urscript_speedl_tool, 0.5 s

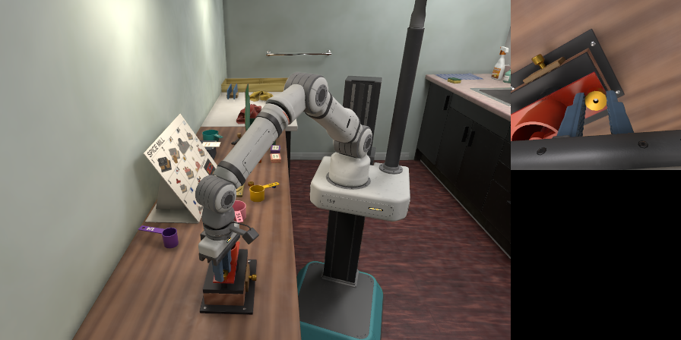R -93 591 619, 0 100 0, -44 0 -90, 25. Base. Camera 704, -1 45 89, 100 2 0

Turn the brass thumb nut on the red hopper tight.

speedl(in_tool([-0.001, 0.000, -0.001, 0.00, 0.00, 2.24]), a=5)
rq_move(208)
set_base([0.000, 0.000, 0.000])
